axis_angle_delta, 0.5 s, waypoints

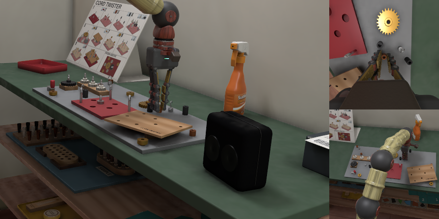R 739 -30 47, 0 0 -100, 100 6 0, 16. Base. Camera 68 -1362 435, 44 86 -26, 89 -44 7

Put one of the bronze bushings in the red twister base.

position: -3.8 1.8 6.9; gripper: 0.8
base: 0.0 0.0 0.0
